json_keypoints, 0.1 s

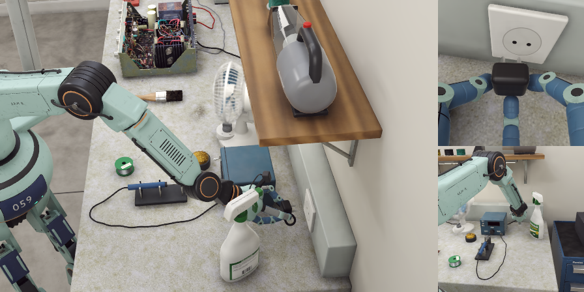R 676 386 68, 54 61 -58, 53 -78 -33, 27, tips 0 -28 146, 22 13 146, -10 6 145. Camera 1141 -389 1138, -48 55 -68, 77 64 -2
{"arm": {"points": [611.9, 312.1, 137.2, 663.6, 404.1, 75.4, 688.7, 367.2, 59.7], "thumb": [0.0, -27.5, 146.3], "index": [22.1, 12.9, 146.2], "middle": [-10.1, 6.1, 145.2]}}

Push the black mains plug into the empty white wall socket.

{"arm": {"points": [615.0, 313.8, 131.5, 674.6, 400.4, 71.4, 689.6, 374.9, 58.3], "thumb": [0.0, -11.1, 140.2], "index": [3.6, -0.7, 136.1], "middle": [6.0, -2.7, 135.2]}}
